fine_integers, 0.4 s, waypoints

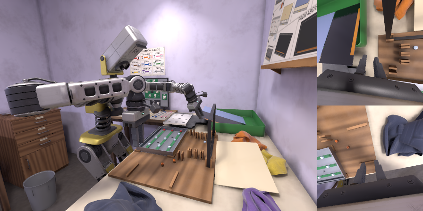R 324 -322 163, 0 0 -100, -11 -99 0, 25. L 533 197 126, 42 25 -87, -31 -87 -39, 21. Base. Camera 550 -805 401, -28 94 -20, 96 28 -4
32351,-32237,16342,31362,-1731,-2,2516,53347,19651,12601,-26950,5525,-5315,2101,0,0,0

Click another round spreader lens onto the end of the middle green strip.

32354,-32223,16356,31368,-1731,9,2516,55959,4707,5807,-31344,1649,-3350,2101,4,2,4
